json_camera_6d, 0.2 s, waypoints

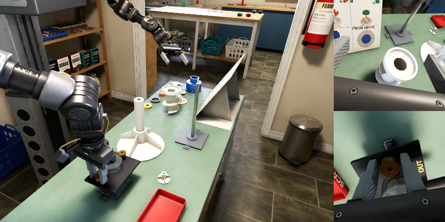R -204 195 670, -2 86 51, -85 -28 44, 33. L 53 -256 1172, 41 78 -48, -83 10 -54, 110. Base. Camera 1356, 2 -86 -51
{"right": {"position": [-0.204, 0.195, 0.670], "rotation": [-0.522, 0.421, -0.742, -0.853, -0.282, 0.440], "gripper": 0.033}, "left": {"position": [0.053, -0.256, 1.172], "rotation": [0.372, -0.624, -0.687, -0.835, 0.099, -0.542], "gripper": 0.110}, "base": [0.000, 0.000, 0.000]}

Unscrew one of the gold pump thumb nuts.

{"right": {"position": [-0.205, 0.194, 0.672], "rotation": [-0.870, 0.232, -0.436, -0.493, -0.451, 0.744], "gripper": 0.033}, "left": {"position": [0.053, -0.256, 1.172], "rotation": [0.372, -0.624, -0.687, -0.835, 0.099, -0.542], "gripper": 0.110}, "base": [0.000, 0.000, 0.000]}
